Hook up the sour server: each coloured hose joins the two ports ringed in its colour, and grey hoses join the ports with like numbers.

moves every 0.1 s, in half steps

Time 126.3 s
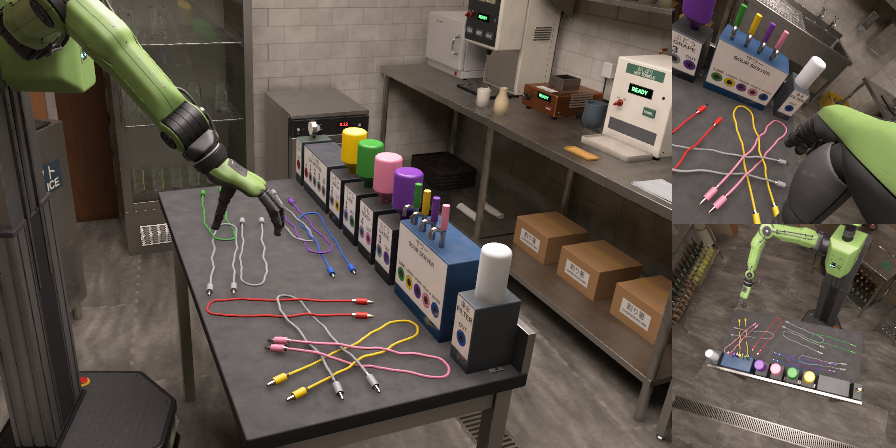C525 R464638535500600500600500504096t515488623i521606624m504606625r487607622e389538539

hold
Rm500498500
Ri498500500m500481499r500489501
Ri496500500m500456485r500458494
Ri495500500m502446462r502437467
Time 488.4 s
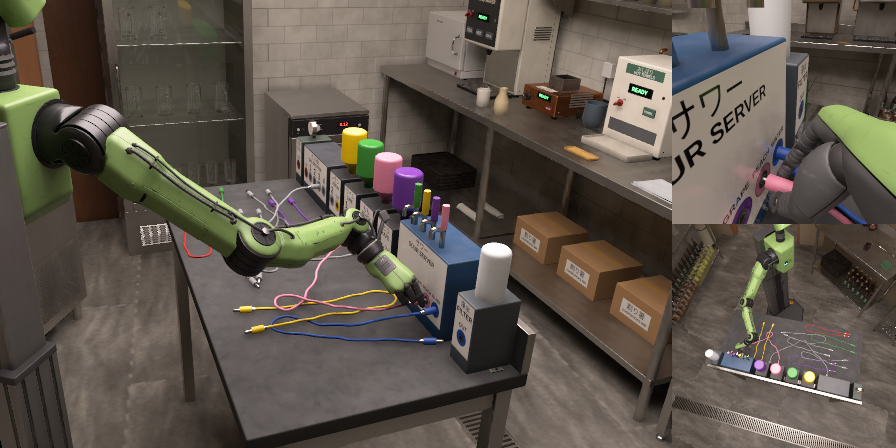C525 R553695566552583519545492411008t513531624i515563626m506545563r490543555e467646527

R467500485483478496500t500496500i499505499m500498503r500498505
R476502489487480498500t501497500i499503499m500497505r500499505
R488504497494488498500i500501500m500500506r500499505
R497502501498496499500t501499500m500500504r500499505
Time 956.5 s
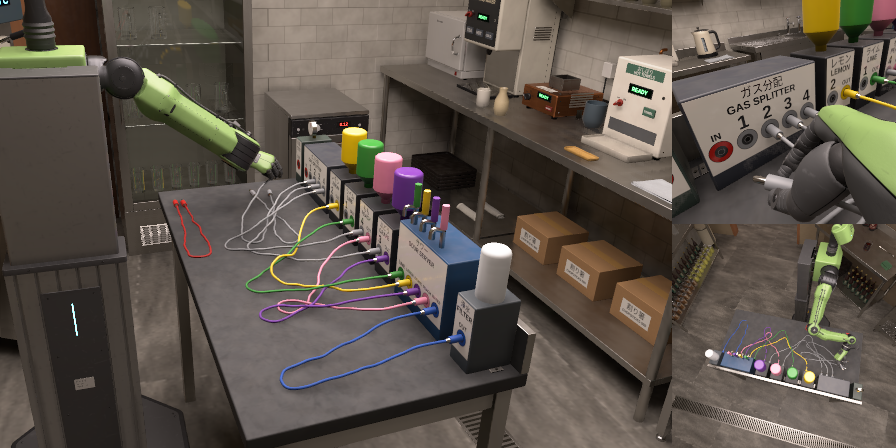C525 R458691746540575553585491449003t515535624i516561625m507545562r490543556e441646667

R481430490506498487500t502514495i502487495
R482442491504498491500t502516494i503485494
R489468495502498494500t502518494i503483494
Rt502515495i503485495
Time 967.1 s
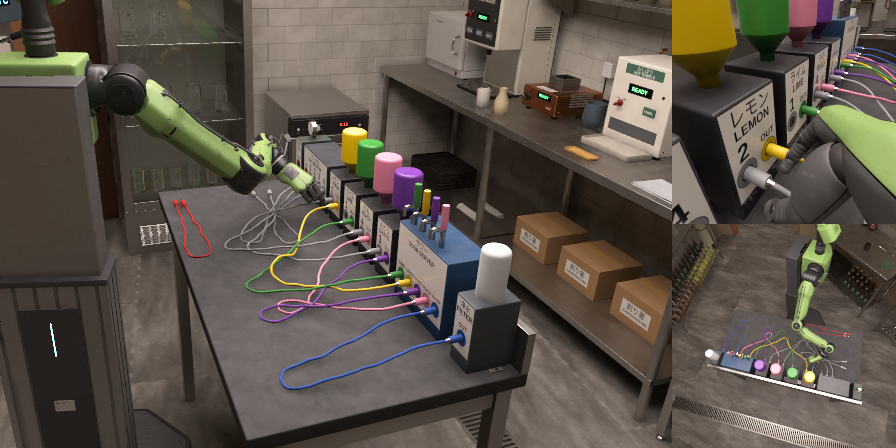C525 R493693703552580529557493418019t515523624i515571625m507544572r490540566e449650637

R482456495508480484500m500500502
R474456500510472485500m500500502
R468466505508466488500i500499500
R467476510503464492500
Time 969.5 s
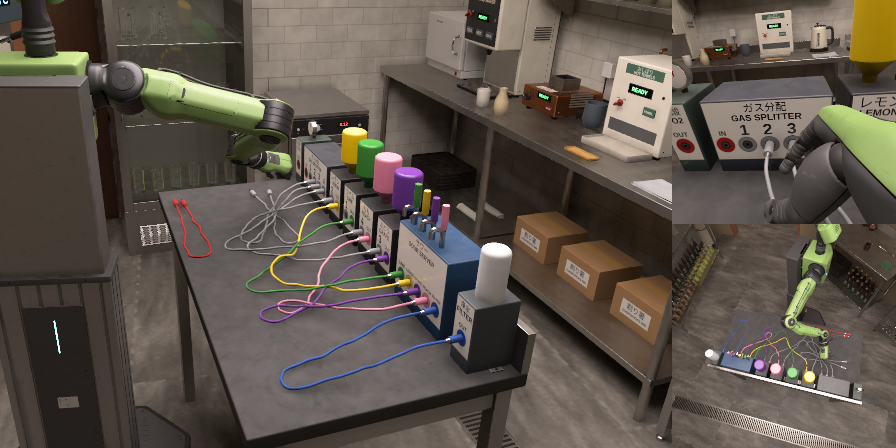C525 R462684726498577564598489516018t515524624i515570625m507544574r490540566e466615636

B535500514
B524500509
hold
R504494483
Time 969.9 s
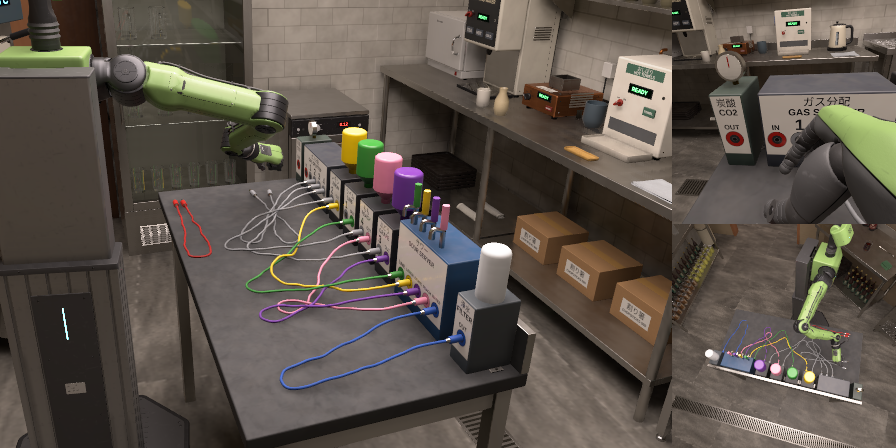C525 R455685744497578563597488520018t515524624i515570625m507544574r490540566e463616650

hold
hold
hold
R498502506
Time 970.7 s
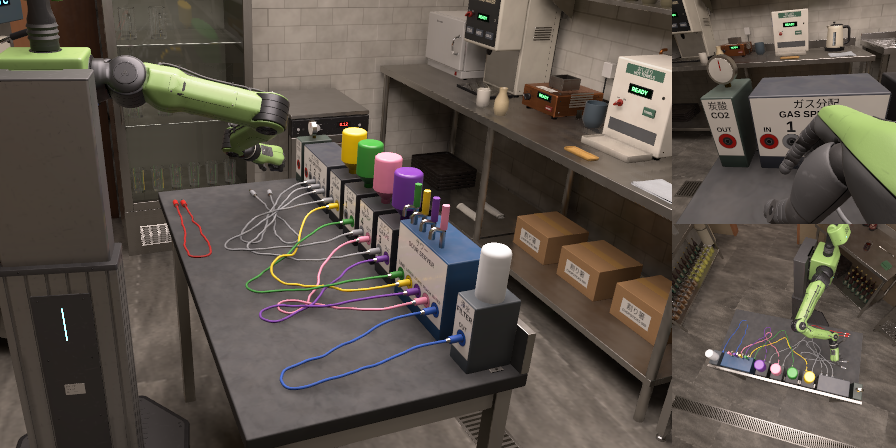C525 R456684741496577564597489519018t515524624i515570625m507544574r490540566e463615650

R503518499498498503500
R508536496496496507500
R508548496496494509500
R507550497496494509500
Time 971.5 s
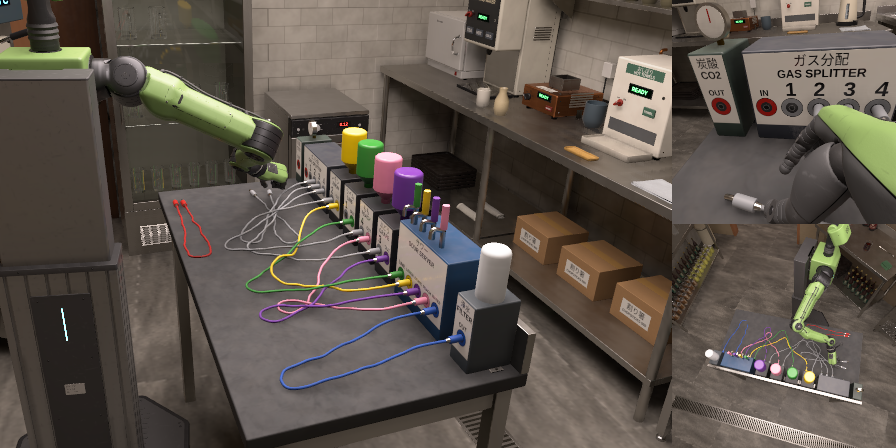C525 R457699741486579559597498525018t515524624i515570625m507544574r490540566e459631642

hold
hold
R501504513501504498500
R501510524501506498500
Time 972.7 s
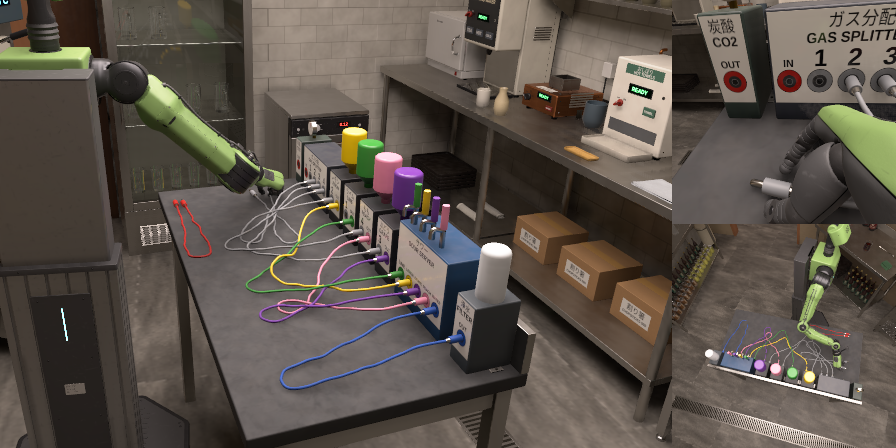C525 R453710752487581558598501521018t515524624i515570625m507544574r490540566e443654646

R499508502
hold
R498502499
hold
Rt500503500i500496500
Rt500504500
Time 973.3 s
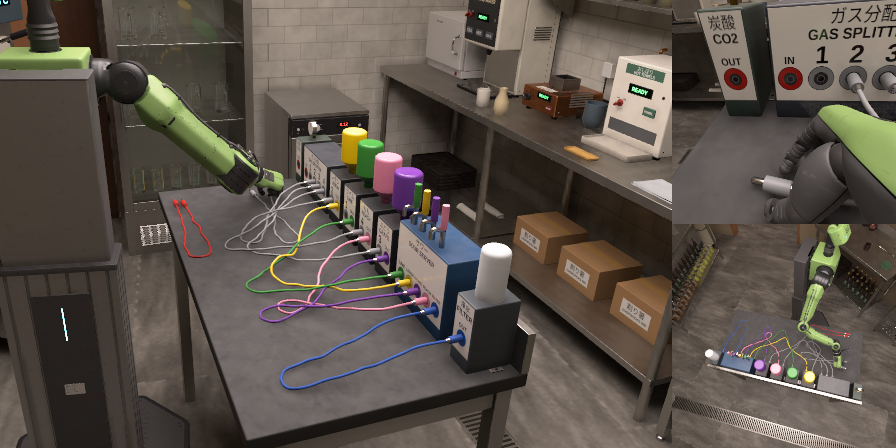C525 R453711752486581558598501522016t515526624i516568625m507544574r490540566e442655647

Rt500504500i500495500
Rt500504500i500495500
Rt500504500i500495500
Ri500495500
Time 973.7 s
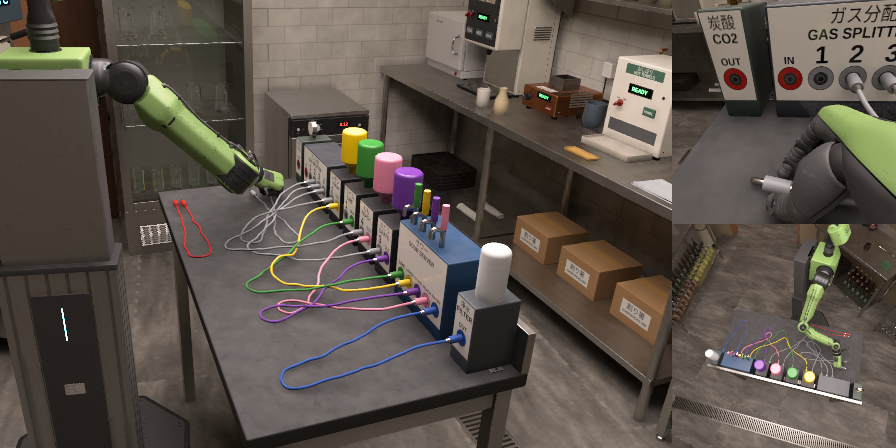C525 R453711752486581558598501522008t516531624i516563626m507544574r490540566e442655647

Rt499503500i500494500
Rt499504500i500494500
Ri500493500
Rt500503499i500494498
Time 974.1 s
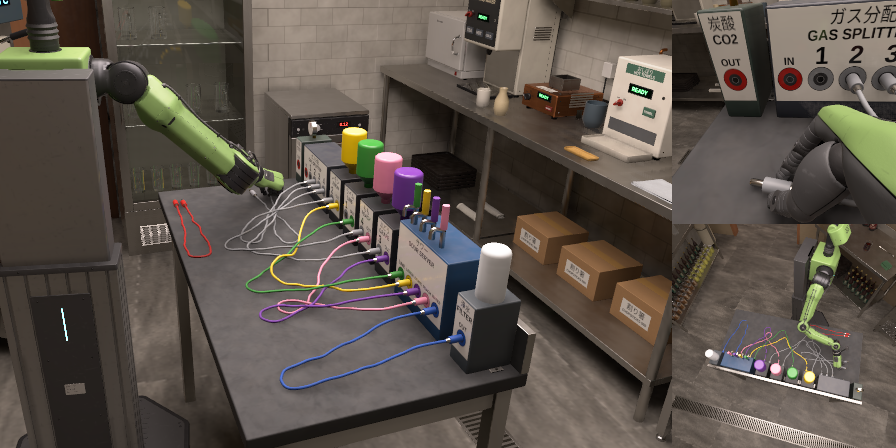C525 R453710752486581558598501522004t515532625i515560627m506544574r490540566e443655647

Rt501510497i502488495m500500498r500500498
Rt502518494i503482492m500500497r500500497
Rt502520493i504482492m500500497r500500497
Ri503481493m500500497r500500497
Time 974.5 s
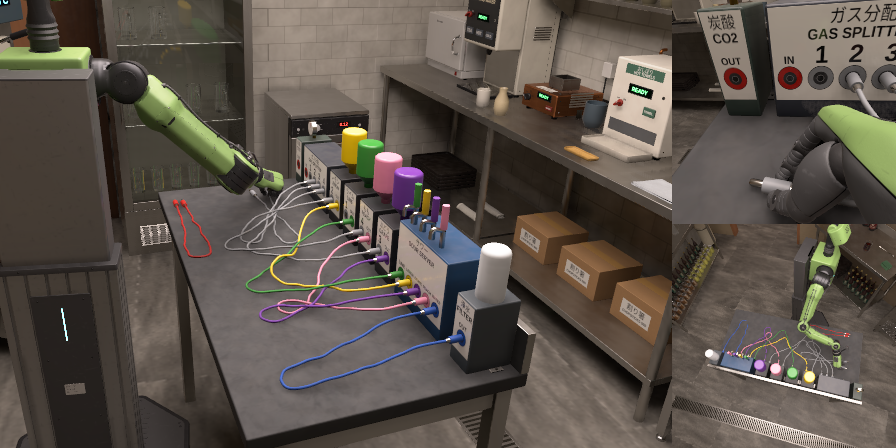C525 R453711752486581558598501522003t516533624i517558625m507544571r490540563e442655647

Rm500500497r500500497
Rm500500497r500500497
R502502501500500500500m500500497r500500497
R502498501
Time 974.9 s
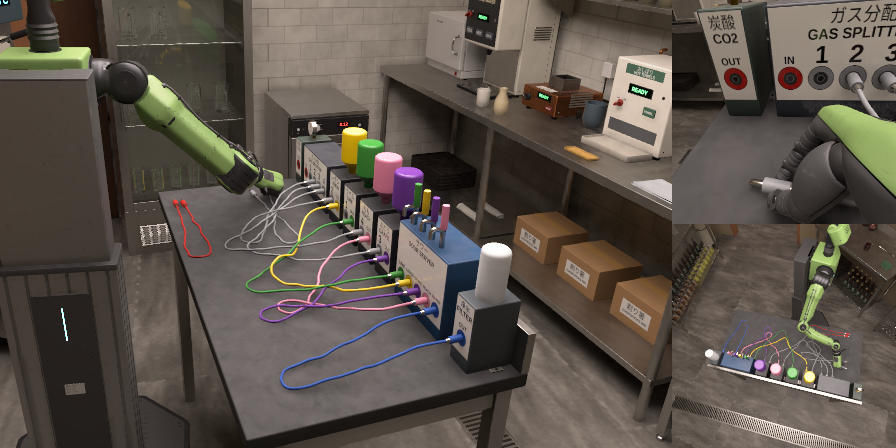C525 R453711752486581558598501522003t515533624i516558626m507544567r490540559e442655647

R500480500501500498500m500500497r500501497
R499456502503502495500t501516495i503484494m500500497
R497436501504502493500t501511497i502490496m500500497
R494426498507502493500t501509498i502492497m500501497r500501499
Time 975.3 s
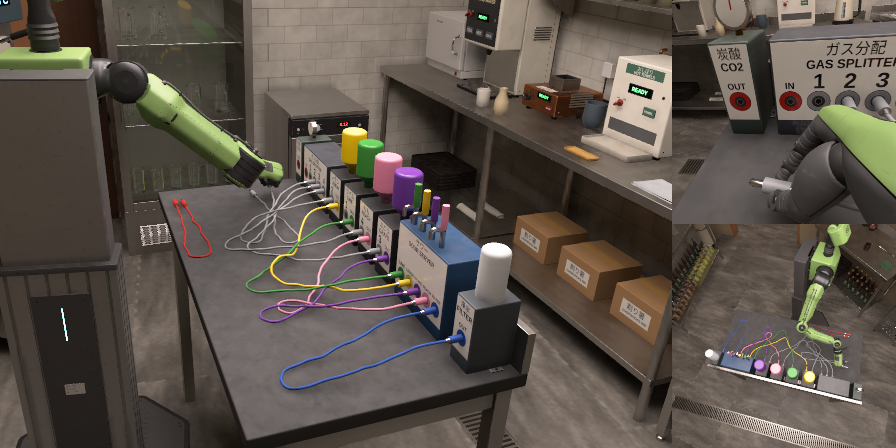C525 R453700752490579560598497520004t515533624i516558626m507544564r490541557e446650646

R489422498507502493500
R487424498506504492500i501491497r500502499
R488432499506504492500t501510497i501490497
R489444498504502493500t501509497i501491497
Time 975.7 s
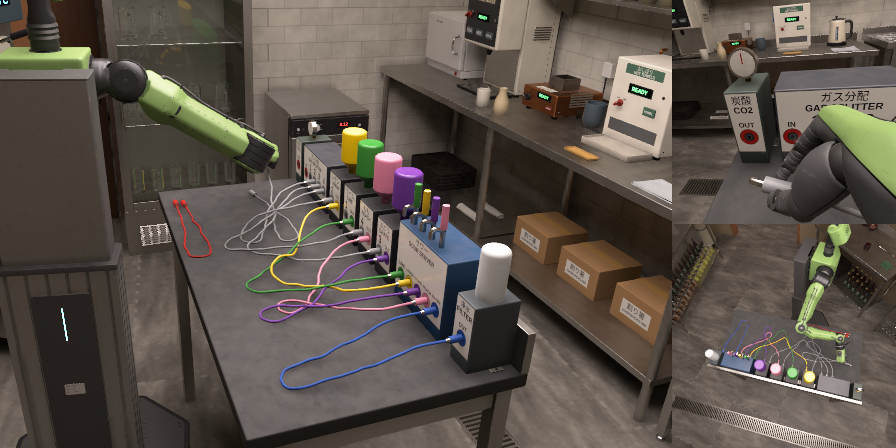C525 R450684751496577564598490518004t515533624i516559626m507545562r490543555e453641648

R494468498
R498490499501500498500
hold
hold
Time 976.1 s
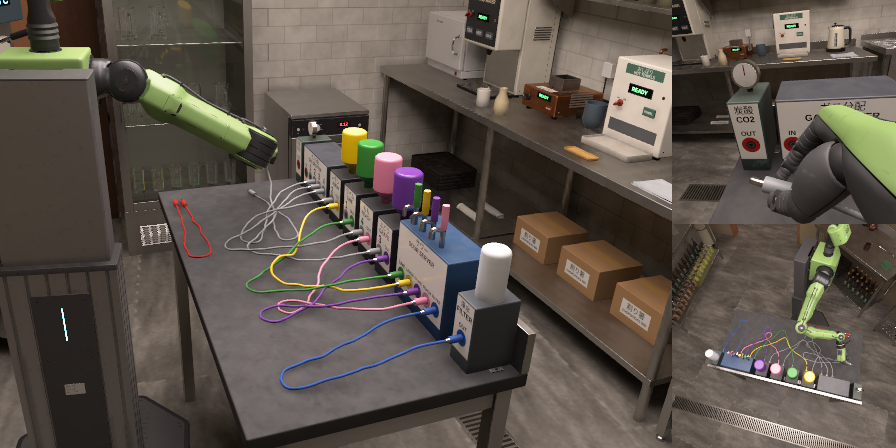C525 R450682751497576564598489517004t515533624i516559626m507545562r490543555e455638648

B501500500
B510500503
B523500509
B534501514
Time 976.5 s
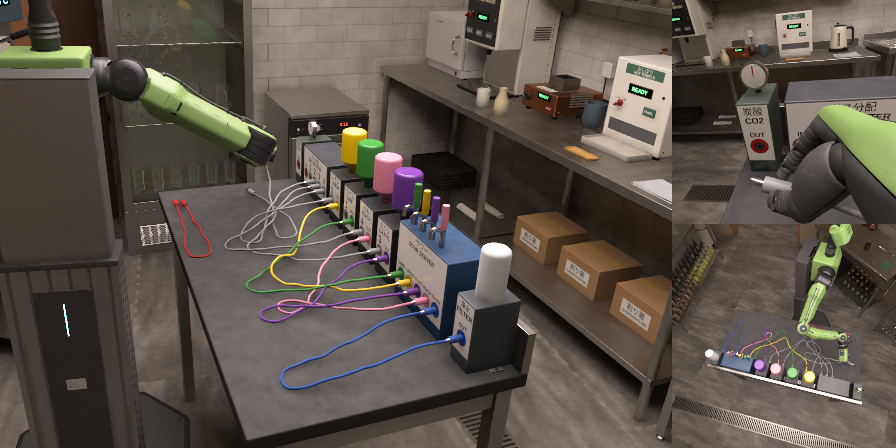C525 R449681755497576565598489518004t515533624i516559626m507545562r490543555e454638653

B535501516
B525500511
hold
hold
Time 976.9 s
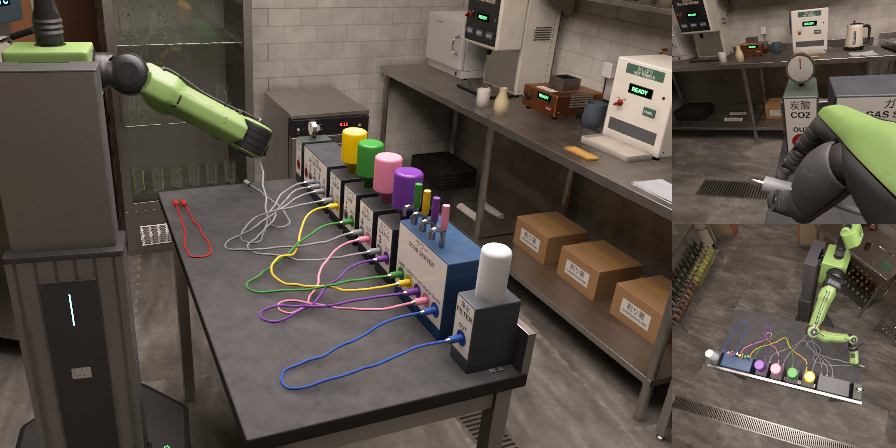C525 R441682771495577564597489521004t515533624i516559626m507545562r490543555e450638668

hold
hold
hold
hold
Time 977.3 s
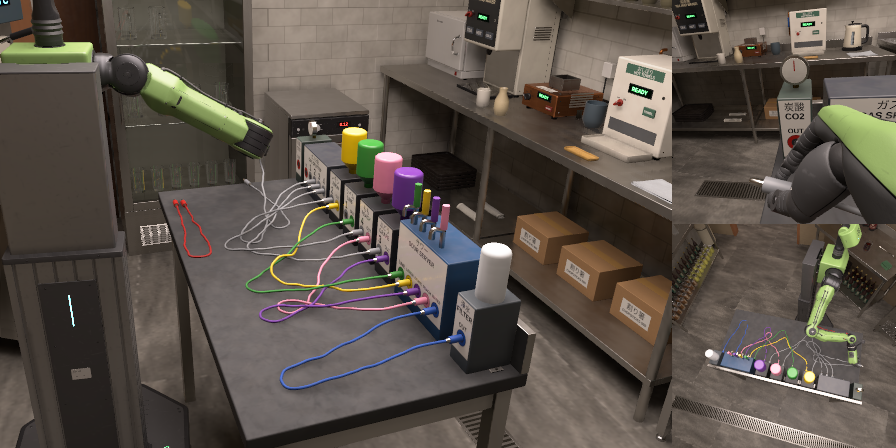C525 R442682770495577564597489521004t515533624i516559626m507545562r490543555e450638667

hold
hold
hold
hold
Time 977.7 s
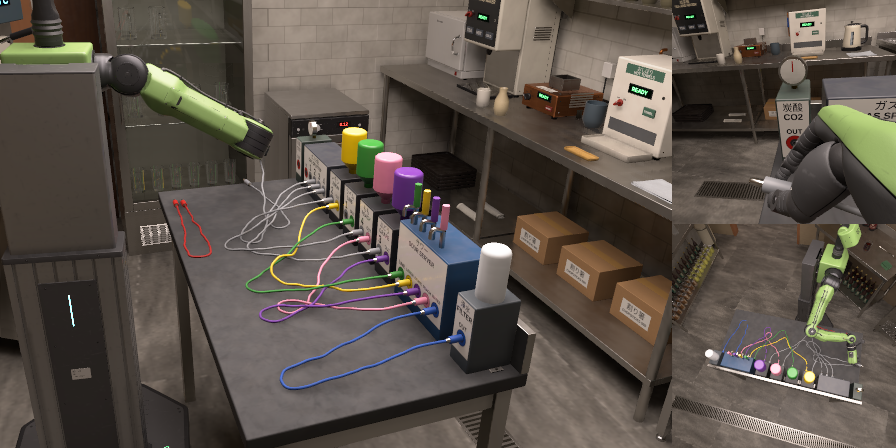C525 R442682769495576564597489521004t515533624i516559626m507545562r490543555e450638667

R508500496501510503500
R519500489502518504500t502510497i501490497
R525500483502526504500
R530500479502532504500
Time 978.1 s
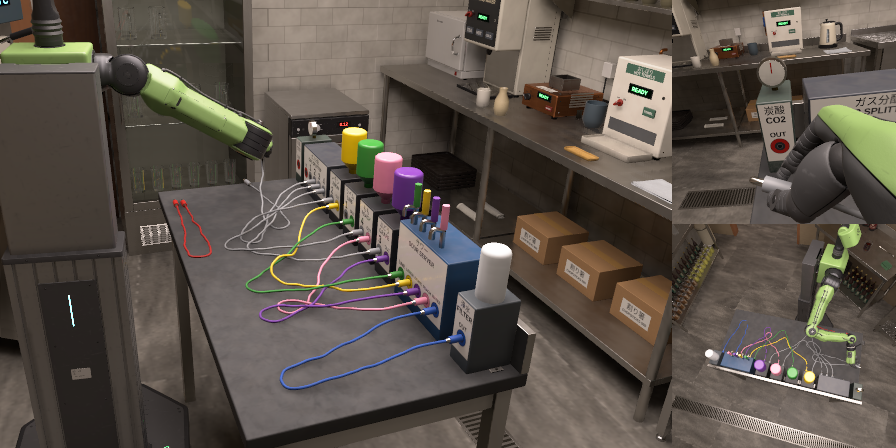C525 R446682767503575566599492506004t516533624i516559626m507545562r490543555e450639667

R532502478504534505500
R532502478504534505500
R533500476504536505500
R531498475505536503500
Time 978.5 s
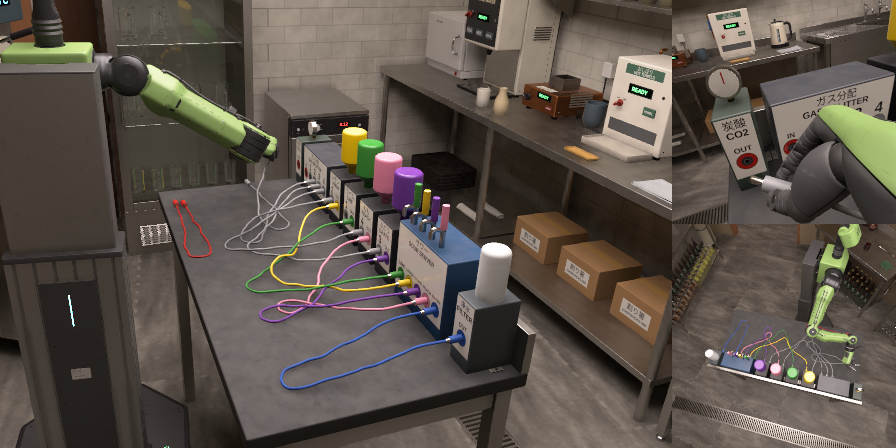C525 R454682762518574565598496479004t516533624i516559626m507545562r490543555e448641668

R531498475505536503500
R529500474506534502500
R529500474506534502500
R528500476506536502500
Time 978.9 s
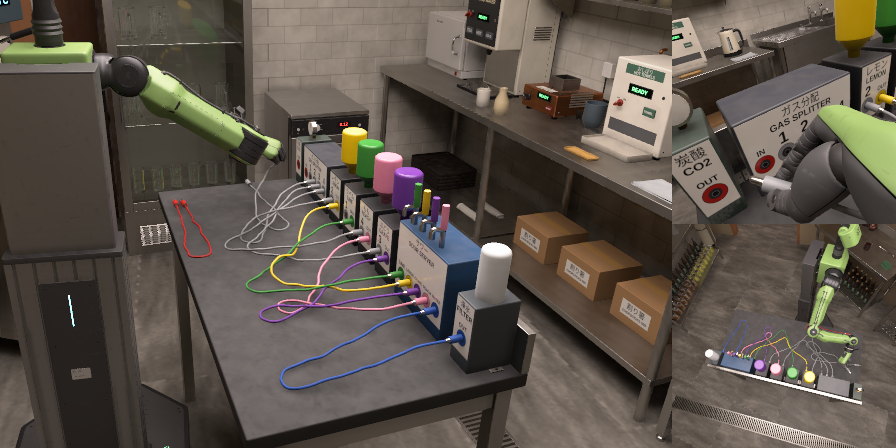C525 R461682756533571562589499454004t516533624i516559626m507545562r490543555e446643669

R530500477506536502500
R530502479504536501500
R533506483502536501500
R533512486499536504500
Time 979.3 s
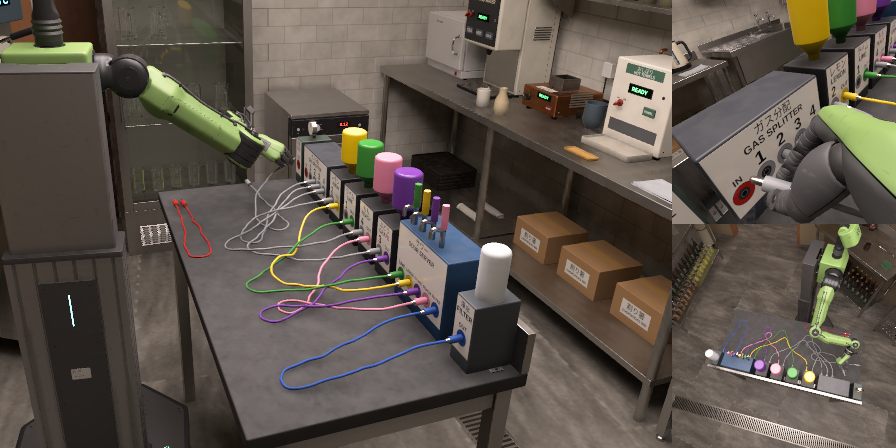C525 R469683751548570553573502432004t516533624i516559626m507545562r490543555e443646672

R533516490497534505500
R530520491496534507500t500510497
R523524494493534510500
R517528497489532512500
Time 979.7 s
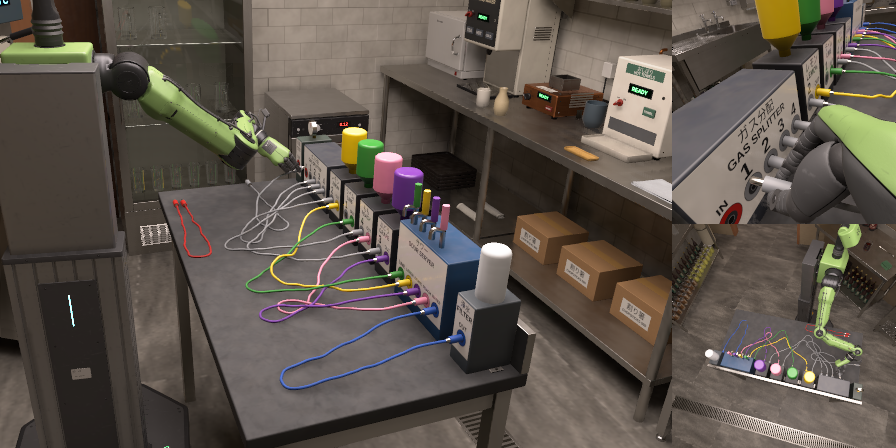C525 R475689749555576536553503415004t516533624i516559626m507545562r490543555e438650680

R508528498488526514500
R501526498491522513500
R496524499491518513500
R494518501492512512500
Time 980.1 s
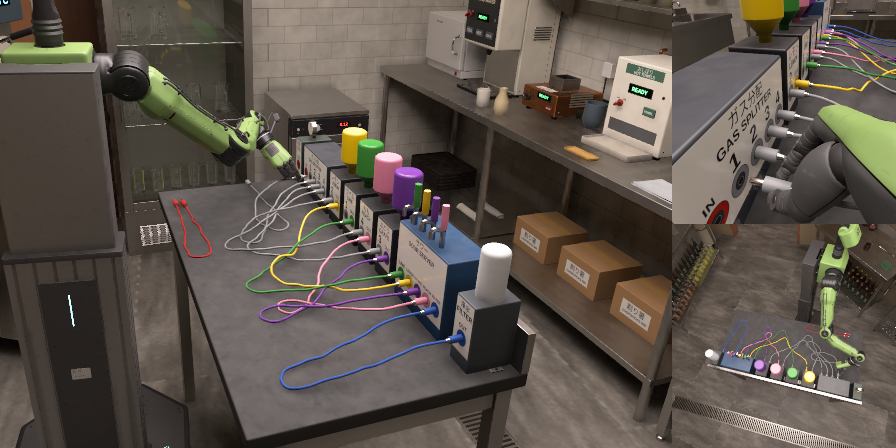C525 R475695749551583522538501408004t516533624i516559626m507545562r490543555e432651689

R494510501496506507500
hold
hold
hold
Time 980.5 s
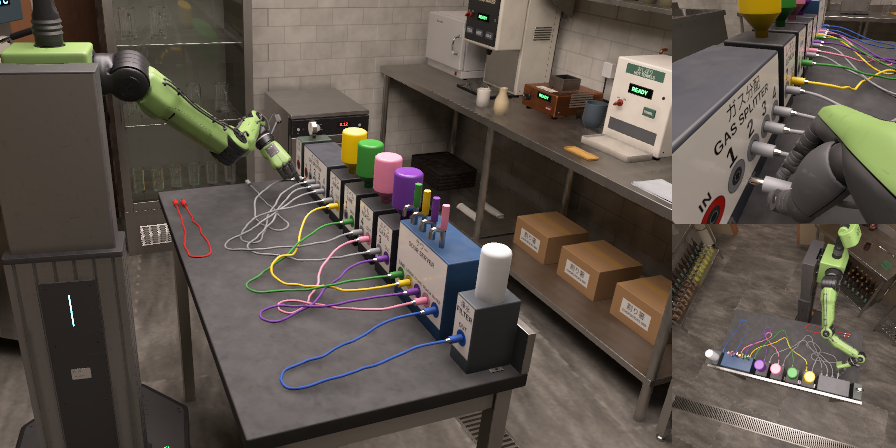C525 R474696749550584520537501407004t516533624i516559626m507545562r490543555e430651691

R508496503
R514494507
R514494507503500499500
R513498506
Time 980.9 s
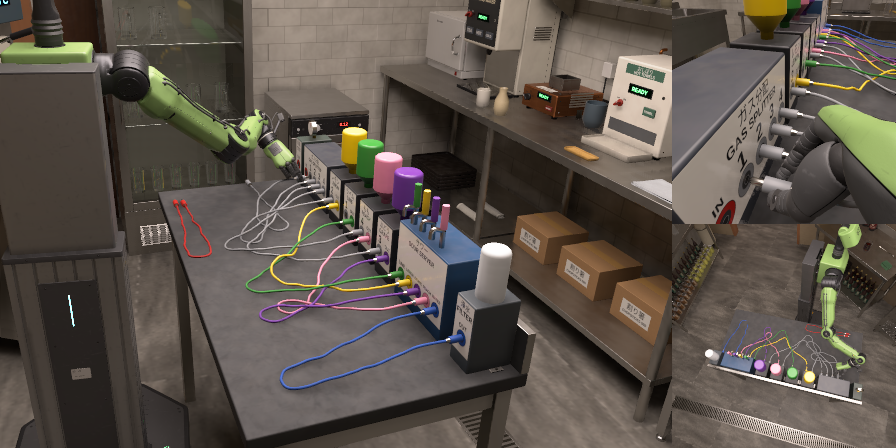C525 R477695750550584521537501407004t516533624i516559626m507545562r490543555e431650692

R511498505
R509498504
R505500503500500500500
R502500501
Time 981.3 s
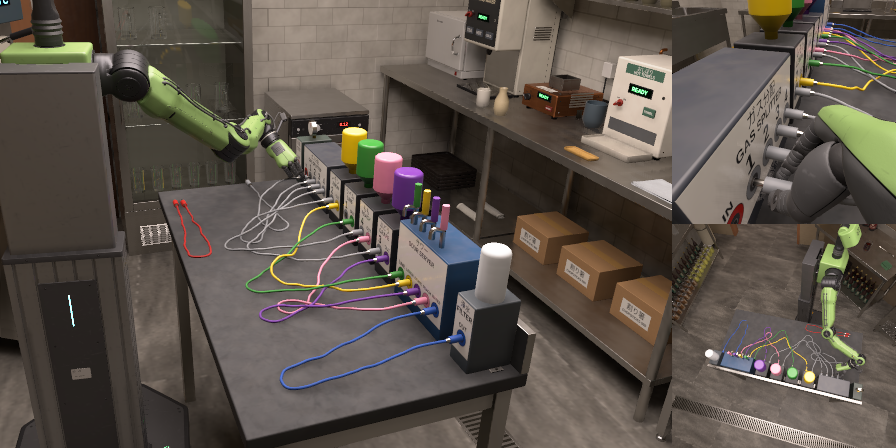C525 R479695751549584521537502407004t515533624i516559626m507545562r490543555e431650693

Rt501510497i502488496
Rt501509497i502489496
R502500501t501511497i502487496
R503500502500500500500t501516495i503482494
R507500504502500501500t502519493i504479492
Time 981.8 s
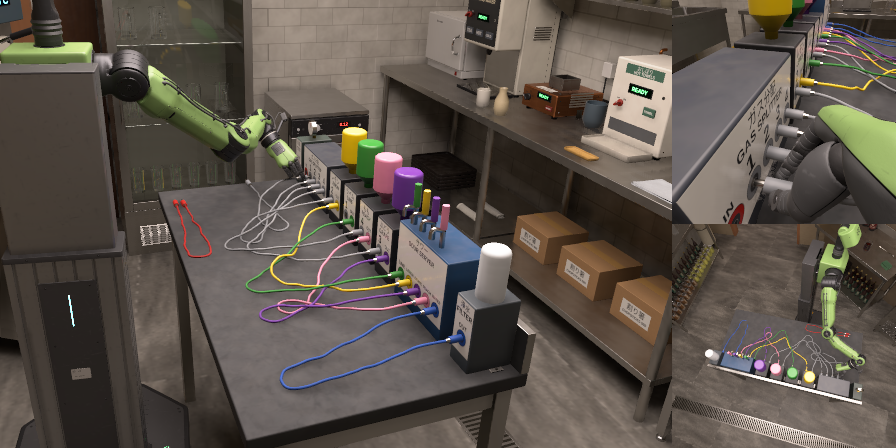C525 R479695751549584521537502407003t514534624i516559626m507545562r490543555e431649693

R508500506t503522492i505476490
R510500507t504524491i504474488
R511502509503500499500t505526489i505471485
R511502509i506471486
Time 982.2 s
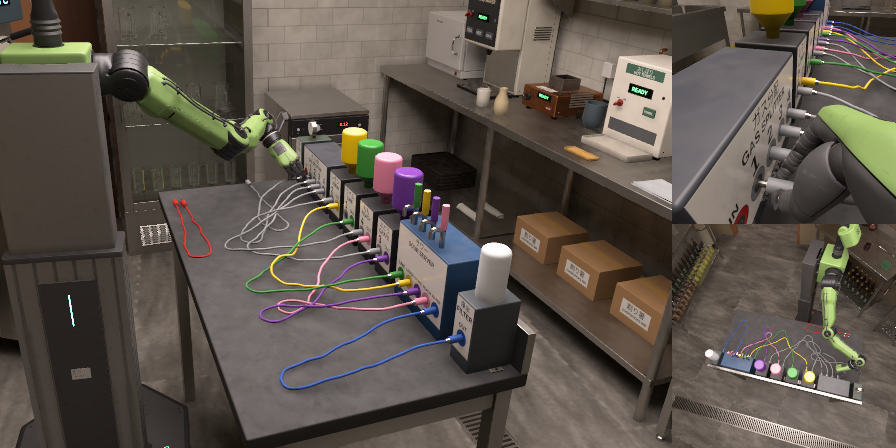C525 R480695751549584522536503407002t512535623i516559626m507545562r490543555e431649694

R513502509503498499500t507525490
R513502509502498501500
hold
hold
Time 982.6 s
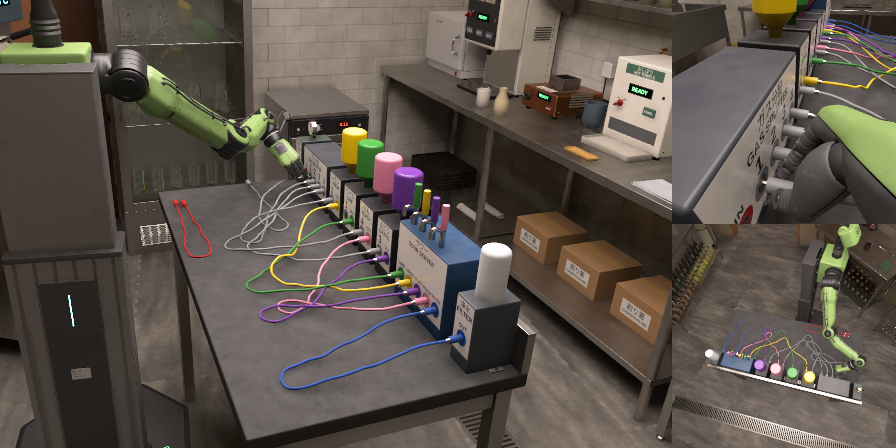C525 R481695752549584522536504407002t513535623i516559626m507545562r490543555e431648695

hold
R506502506t504513496i503485495
R504502505t501500500i500499500
R502502504t500498500i500501500
R497502501500498500500t500497500i500502499
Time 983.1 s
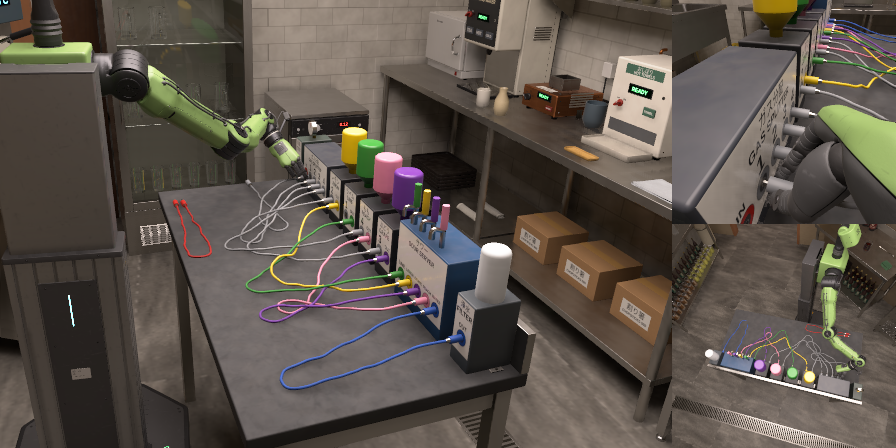C525 R481695752549584523537504407005t513534624i515561627m507545562r490543555e431648695

R486502493497488498500t500496500i500502499
R474502488492478497500t500494500i499505499m500500502r500499502
R474502485491474496500t501496500i499505499m500497504r500499505
R479504488492474497500t502498501i500503500m500500505r500499505
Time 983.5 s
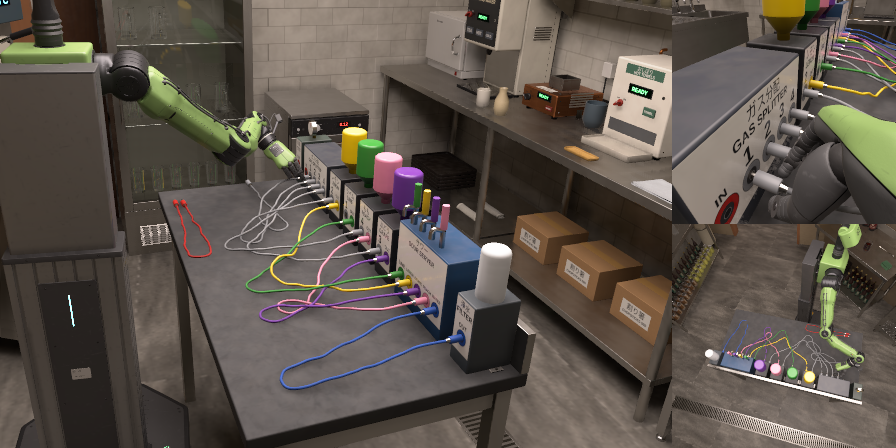C525 R477695750547584525549499413012t513528624i515566625m507544564r490542558e432651688

R490504493496484499500i500500501m500498505r500499505
R498502499498494499500i500499500m499500507r500499505
Rr500499504
Rm500501504r500499503
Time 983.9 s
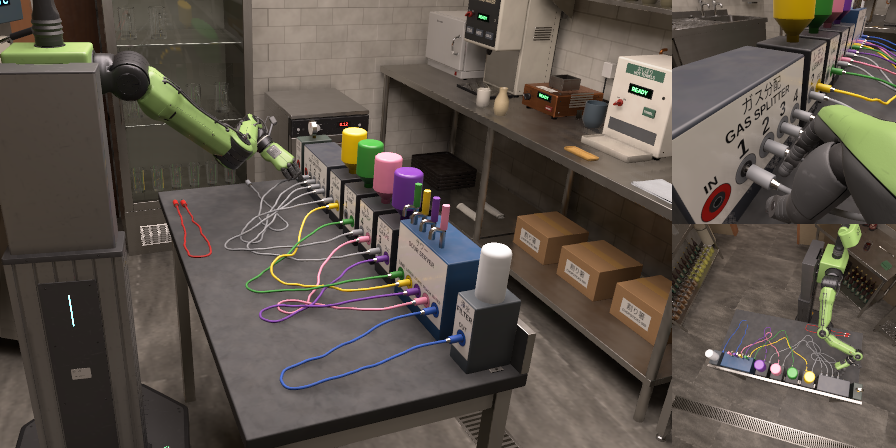C525 R475696749546584527556496417012t515528625i515566625m506543572r490541564e434652685

Rt500505500i500496500m500501502
Rt500506500
Rt500506500i500495500m500500501
Rt500505500i500495500
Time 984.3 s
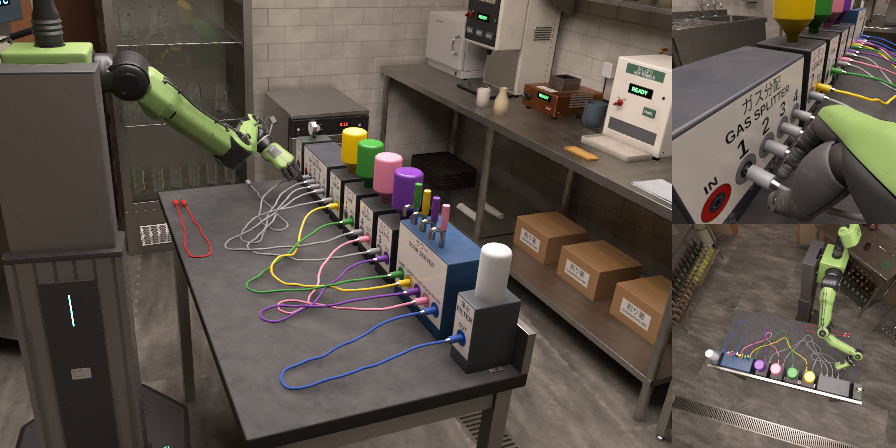C525 R475696749546584527555496417005t515533625i515563625m506544574r490540566e434652685

Rt500505500i500495500
Rt500505500i500495500
Rt501502500i501495500
Rt501500500i501494500
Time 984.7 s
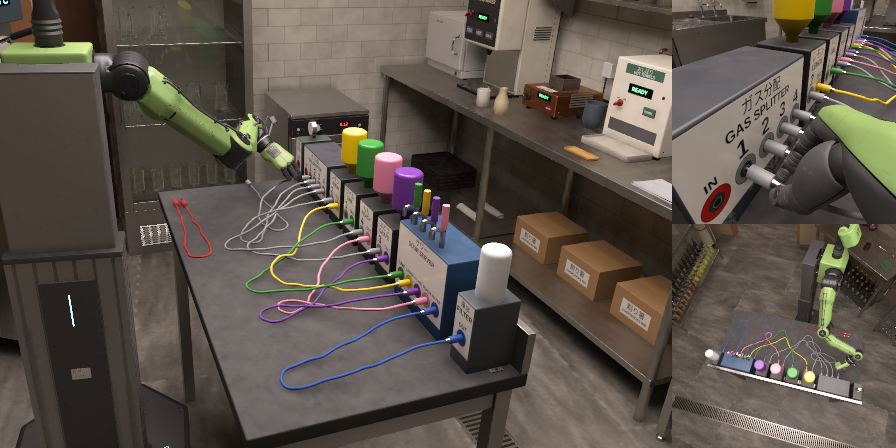C525 R475696749546584527555496417000t515537625i516558626m506543574r490540566e434652685

Rt501509497i501492497
Rt502522492i503481492m500500497r500500498
Rt504533486i506471485r500500497
Rt504534484i506468483m500500497
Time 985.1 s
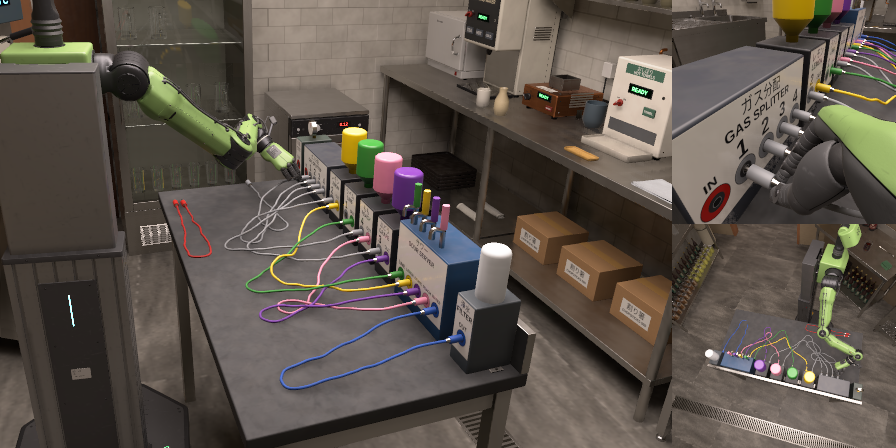C525 R475696749546584527555496417000t515539625i516557626m506543572r490540564e434652685

Rm500500497r500500497
Rm500500497r500500497
R503500502i506468483m500500497
R505498503m500500497r500500497
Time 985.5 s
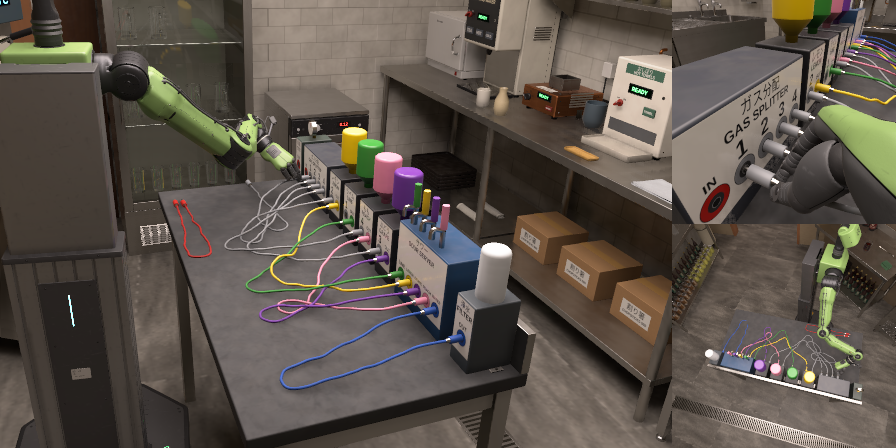C525 R475696749546584527555496417000t515539625i516557626m506544568r490540560e434652685

R507498504m500500497
R512498508m500500497r500501497
R517498511
R522500514503500499500m500501498
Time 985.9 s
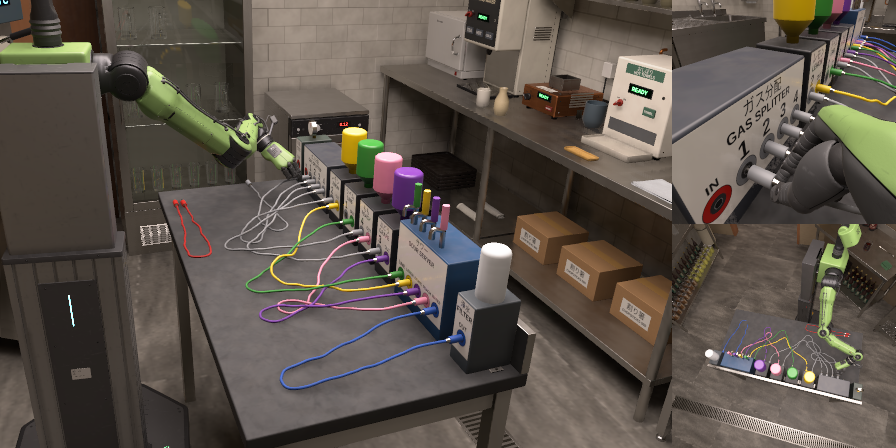C525 R476695750546585527555496417000t514539624i516557626m507544565r490541557e433652686

R526502515m500501498r499501499
R529500514503498499500
R529498514
R524500511
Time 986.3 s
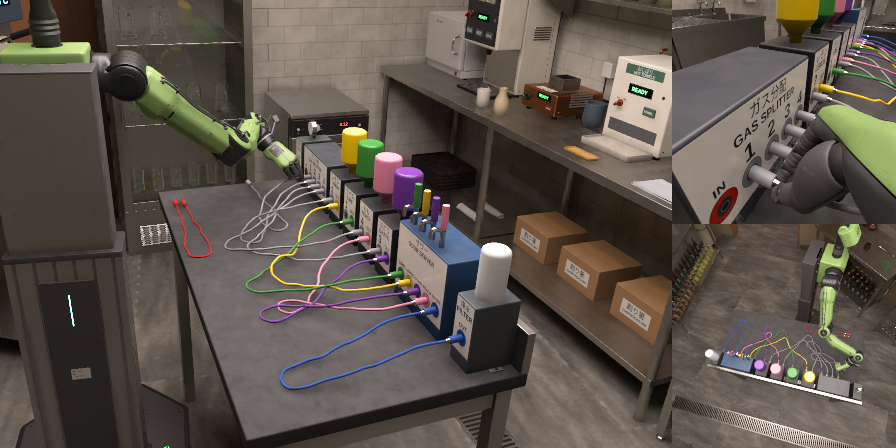C525 R477695750546585527555497416000t513539624i516557626m507545563r489542556e433651687

hold
hold
R517500507501498498500t505528487i506472486
R511500505t503512495i502487494m500499504r501499504
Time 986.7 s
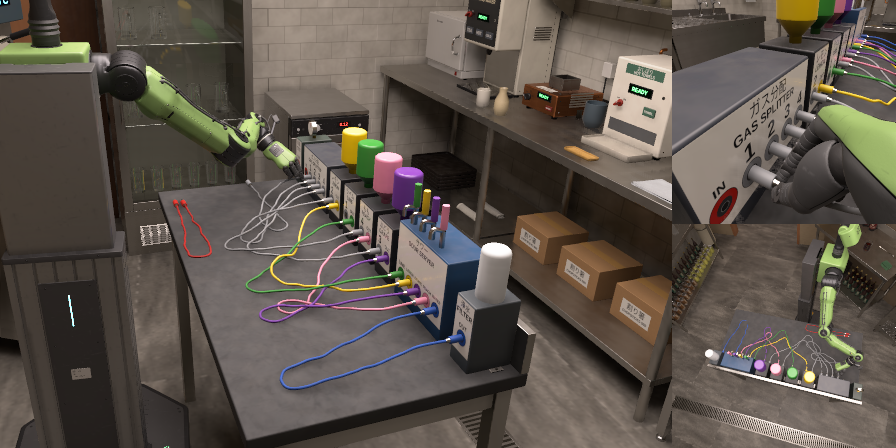C525 R477695750546585527555497416000t513539624i516557626m507545563r489542556e433651687

R504500501t502492499i500505499m500497506r501498508
R498500499t501485500i499512500m500499506r500498508
R493498496t501484500i499513500r500499506
R490494493498498499500t500490501i499511500m500500502
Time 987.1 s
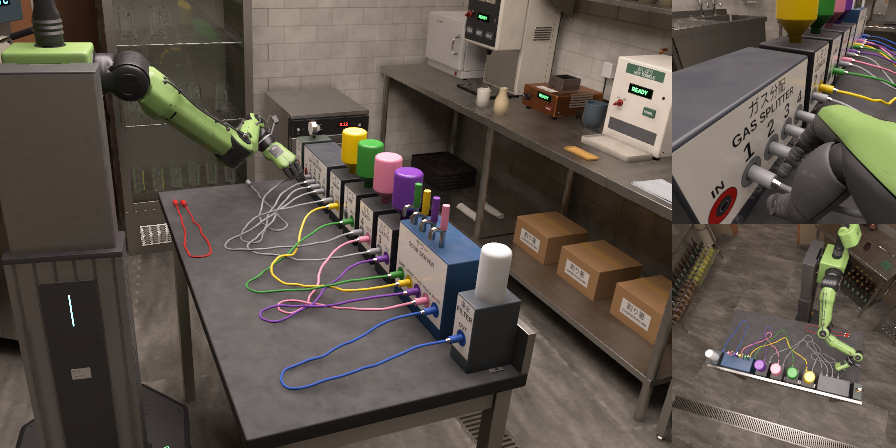C525 R477695750546584527555497417014t515527624i515567625m507543570r490540565e434651686

R490484493503494495500t500497500i500503500m500500502
R493472496509488489500t500501500i500499500m500500502
R491466496513482484500m500500502
R483464496513476484500m500500502
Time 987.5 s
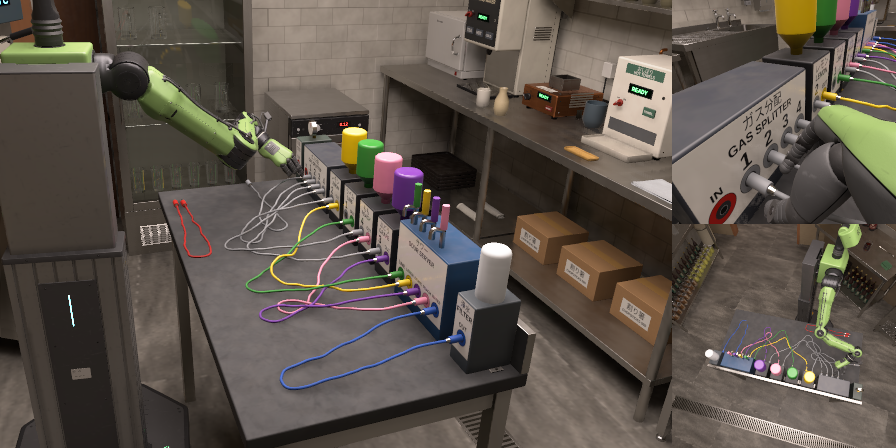C525 R475690749550579536562497421017t515524624i515570625m507543572r490540566e438650680

R475466498512470486500
R469472499509466489500m499501502
R467480502506466492500
R466486504502466494500
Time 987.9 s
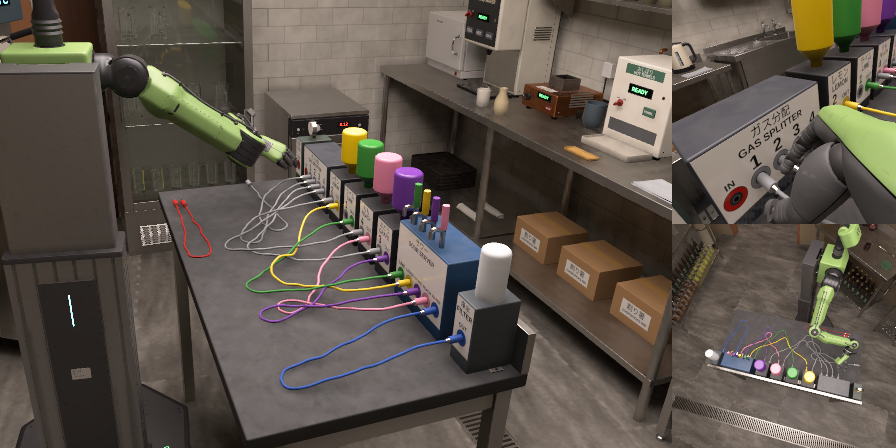C525 R468683750546572553579495438017t515524624i515570625m506543574r490540566e445645670

R467494507498464496500
R468498508497464498500
R469500511497464498500
R469500511495464497500
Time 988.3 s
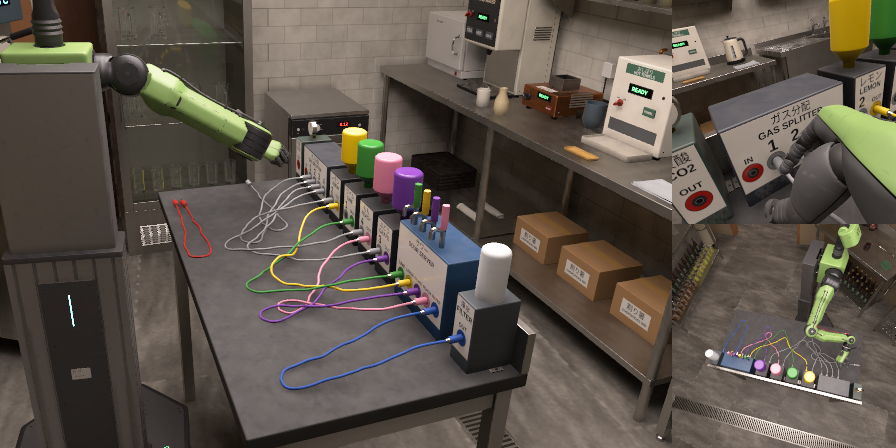C525 R461682752532572562592492462017t515524624i515570625m506544574r490540566e450638666

R469498511495464497500
R469498511495464497500
R469498511495464497500
R469498511495464497500
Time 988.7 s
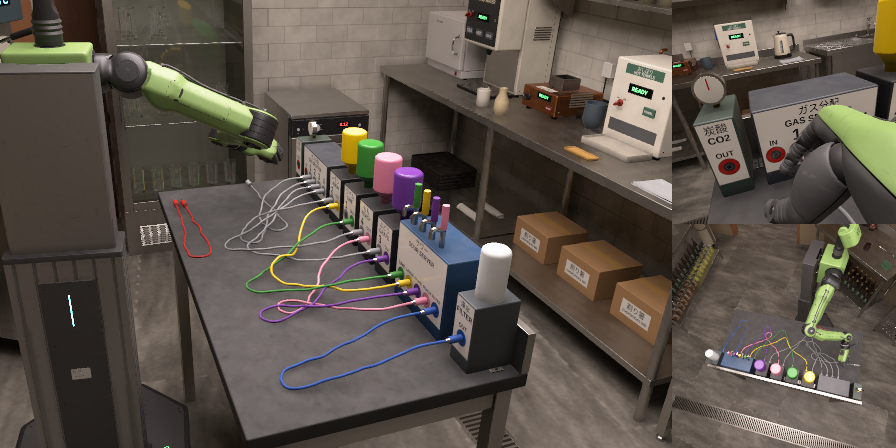C525 R454682754516573566599488489017t515524624i515570625m506544574r490540566e455629665

R468500512492464497500
R468504512492466497500
R466510511493466500500
R467520510491466503500
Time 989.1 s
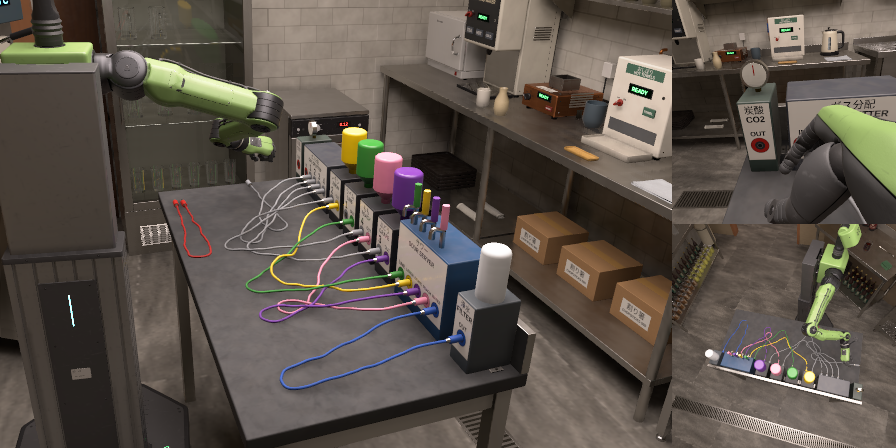C525 R446683757500577564598487516017t515524624i515570625m506544574r490540566e458618667

R471534505488466507500
R476542501489468509500
R483548496488470514500
R491550492490474515500
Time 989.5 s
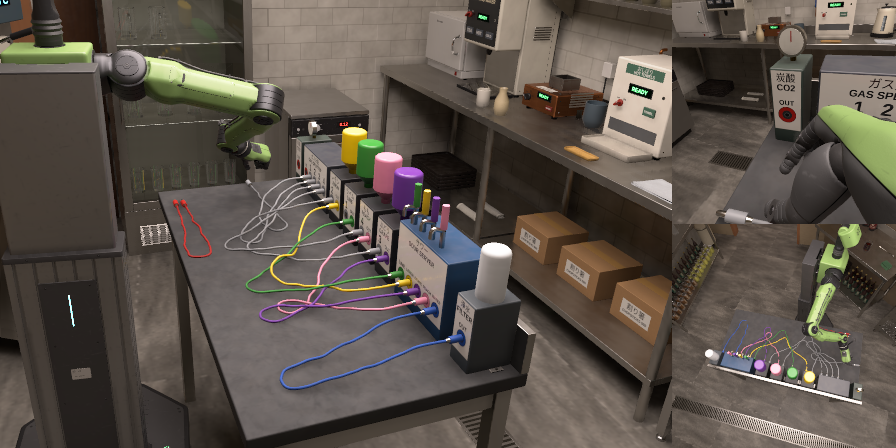C525 R440691757479581555592496540017t515524624i515570625m506544574r490540566e459614668

R498544492494480513500
R503534492496486509500
R502518494498494506500
hold
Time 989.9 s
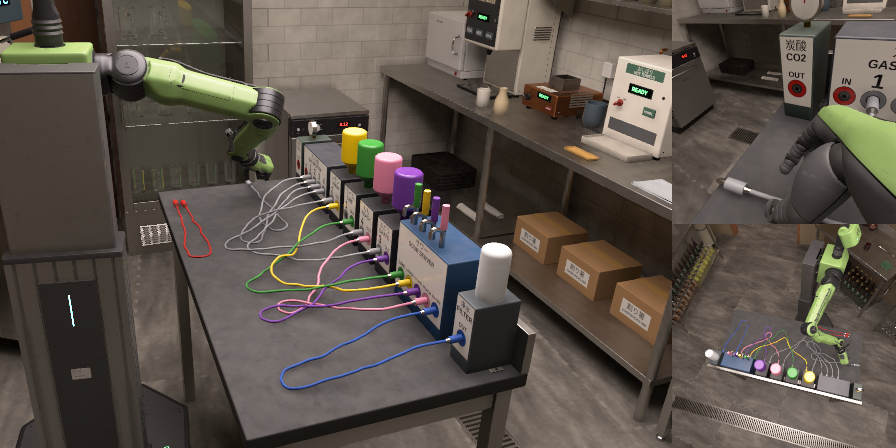C525 R440699755468581549587505550017t515524624i515570625m506544574r490540566e459617666

R500498500500500500500
R500498500
R501500503
R507500512504504498500
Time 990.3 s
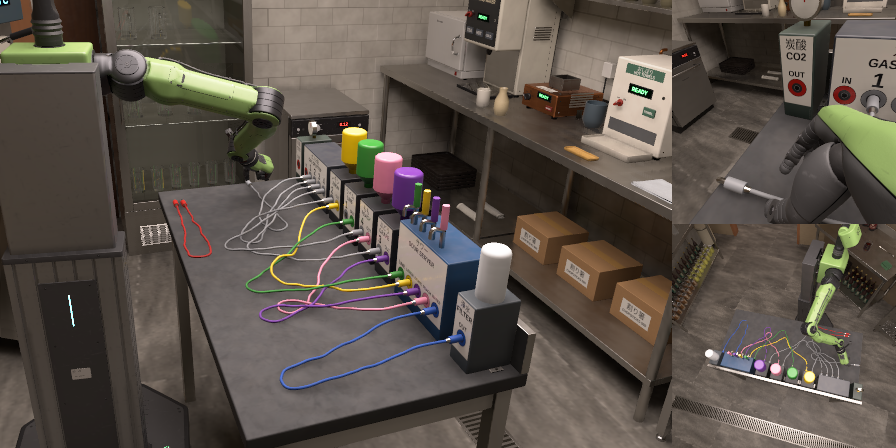C525 R440699756467581549587505550017t515524624i515570625m506544574r490540566e459617666

R511500524509508494500
R508506532509510494500
R499514538508510496500
R488522540505508496500
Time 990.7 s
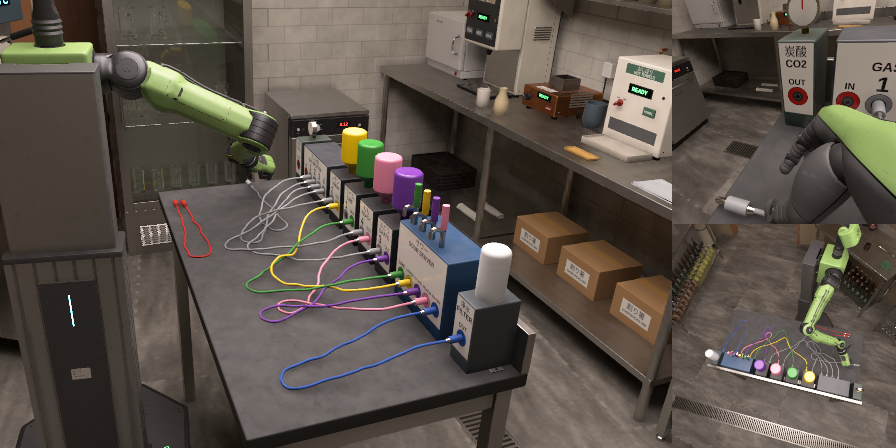C525 R442700761473579555589499545017t515524624i515570625m506544574r490540566e453634660

R477524538503506499500
R473524533
R475524527499502502500
R480522520
